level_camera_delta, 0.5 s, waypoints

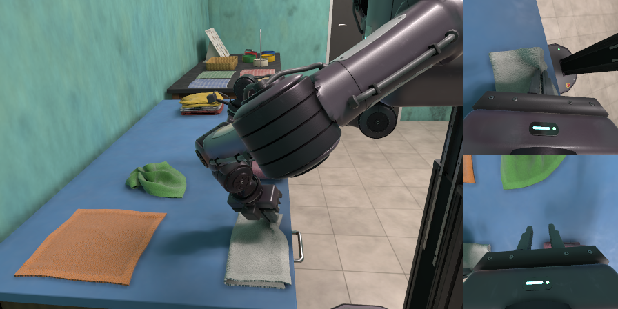R -39 420 975, -35 94 2, 6 1 100, 32. L 74 484 703, 41 82 40, 87 -23 -43, 4. Base. Camera 1285, -2 41 91, 100 4 0

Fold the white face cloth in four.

R500500500 L500499503500500500497 B500500500
